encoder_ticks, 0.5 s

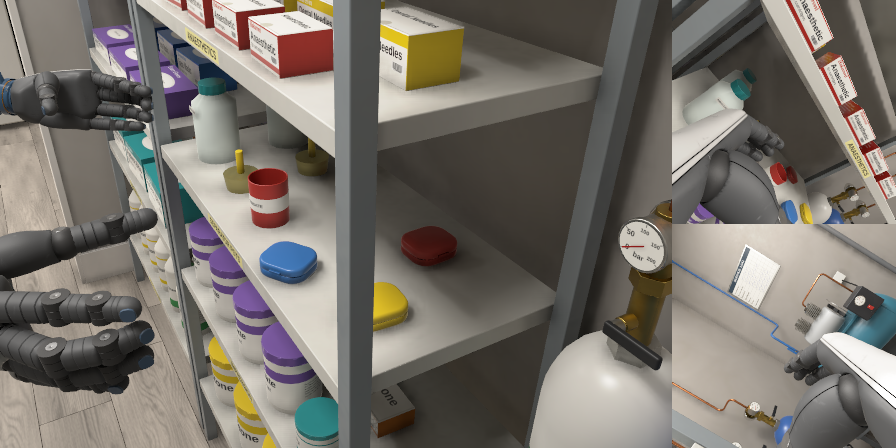R joints -41 28 4 134 106 71 5, 438 -557 237, 95 -30 14, -30 -95 2, 136, tips 21 -15 175, 30 148 177, 6 149 178, -18 150 173, -40 147 146. L joints -23 19 -15 131 57 -21 52, 505 25 196, 25 -97 4, -96 -24 12, 136, tips 21 15 175, 30 -148 177, 6 -149 178, -18 -150 173, -40 -147 146. Torso joints 592. Camera 383 -1058 555, 40 76 -51, 88 -47 -1
1584,2365,2095,3576,3259,2856,2106,136,21,-15,175,30,148,177,6,149,178,-18,150,173,-40,147,146,1784,2265,1883,3537,2702,1807,2639,136,21,15,175,30,-148,177,6,-149,178,-18,-150,173,-40,-147,146,592

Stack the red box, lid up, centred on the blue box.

1582,2365,2096,3577,3260,2856,2106,97,21,-15,175,22,148,176,9,62,112,-15,56,97,-30,53,98,1784,2265,1883,3537,2702,1806,2639,136,21,15,175,30,-148,177,6,-149,178,-18,-150,173,-40,-147,146,592
